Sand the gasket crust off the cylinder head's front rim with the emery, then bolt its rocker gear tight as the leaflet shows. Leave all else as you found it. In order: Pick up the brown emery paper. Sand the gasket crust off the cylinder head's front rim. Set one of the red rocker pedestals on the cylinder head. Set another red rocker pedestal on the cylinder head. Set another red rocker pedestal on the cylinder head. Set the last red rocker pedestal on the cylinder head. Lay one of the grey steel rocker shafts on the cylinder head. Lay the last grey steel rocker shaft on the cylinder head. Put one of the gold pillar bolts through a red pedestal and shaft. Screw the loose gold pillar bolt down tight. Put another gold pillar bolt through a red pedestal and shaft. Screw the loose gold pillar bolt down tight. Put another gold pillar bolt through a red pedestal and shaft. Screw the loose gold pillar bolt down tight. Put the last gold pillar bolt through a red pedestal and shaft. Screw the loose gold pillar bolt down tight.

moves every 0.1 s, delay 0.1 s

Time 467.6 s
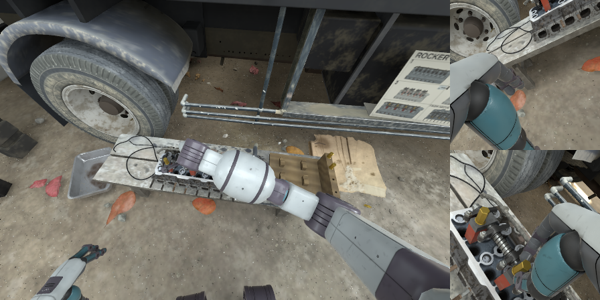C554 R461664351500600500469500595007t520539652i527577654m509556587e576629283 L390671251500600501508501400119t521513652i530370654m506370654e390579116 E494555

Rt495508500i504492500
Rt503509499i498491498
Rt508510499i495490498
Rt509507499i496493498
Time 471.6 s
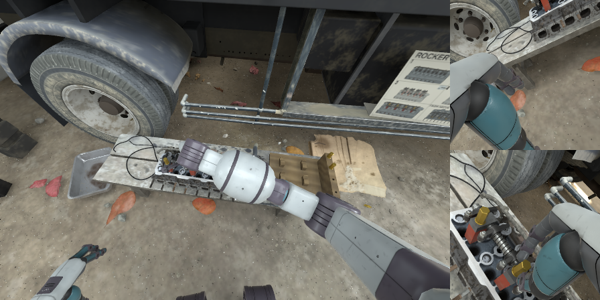C554 R461664351500600500469500595004t514541652i533575654m509556587e576629283 L390671251500600501508501400119t521513652i530370654m506370654e390579116 E494555

Rt504509499i497491498
Rt508510499i495490498
Rt509506500i496493498
Ri496494498
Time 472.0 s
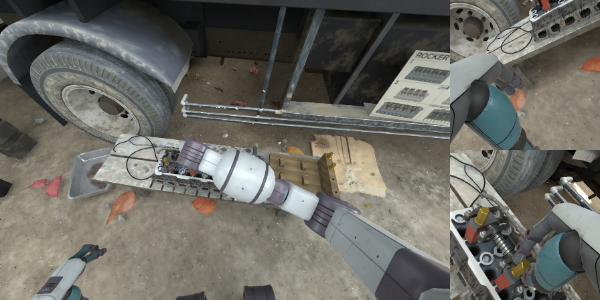C554 R461664351500600500469500595000t511548652i536568654m509556587e576629283 L390671251500600501508501400119t521513652i530370654m506370654e390579116 E494555

Rt509505499i496494497
Rt510506498i496494497
Rt510506497i495493496
Rt511507497i495493496
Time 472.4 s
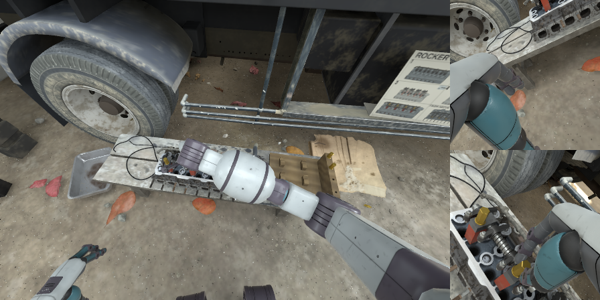C554 R461664351500600500469500595000t513546653i533570655m509556587e576629283 L390671251500600501508501400119t521513652i530370654m506370654e390579116 E494555

Rt511508497i495492497
Rt510509497i496491497
Rt509510497
Rt505500500i498500500
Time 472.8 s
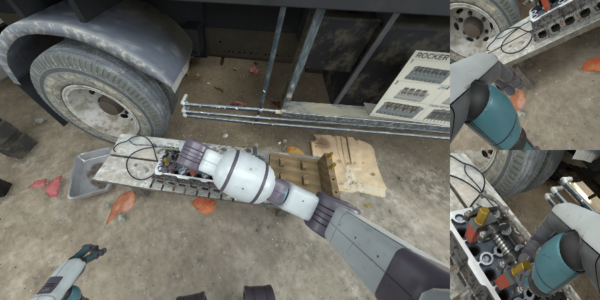C554 R461664351500600500469500595002t520542653i526573654m509556587e576629283 L390671251500600501508501400119t521513652i530370654m506370654e390579116 E494555

Rt503497500i499503500
Rt502497499i500504499
Rt498498499i503502499
Rt491501500i508500500
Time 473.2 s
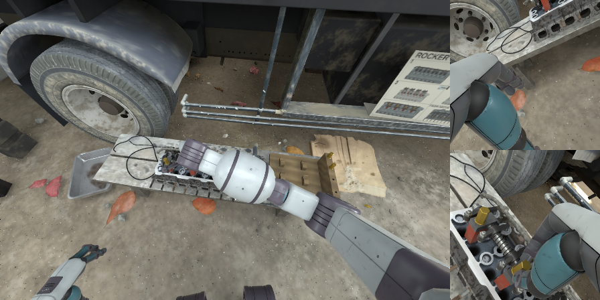C554 R461664351500600500469500595006t524540653i524576654m509556587e576629283 L390671251500600501508501400119t521513652i530370654m506370654e390579116 E494555

Rt486504500i512496500
Rt487507500i512493500
Rt494508499i506492499
Rt502509500i499491499
